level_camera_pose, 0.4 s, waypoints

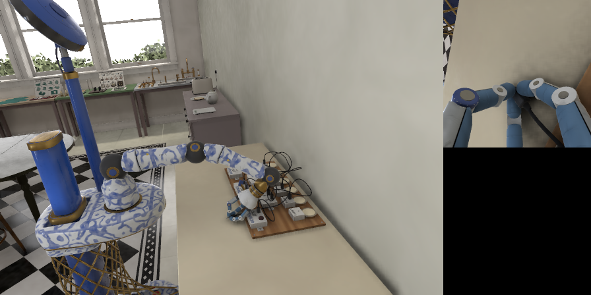R -22 736 1021, -68 73 4, 73 69 -6, 7, tips 0 -11 145, 11 2 144, -12 2 144. Base. Camera 750, -3 38 93, 100 9 0
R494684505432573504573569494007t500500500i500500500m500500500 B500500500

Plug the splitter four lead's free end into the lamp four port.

R494676505432573504573568494000t500503498i489497494m513497494
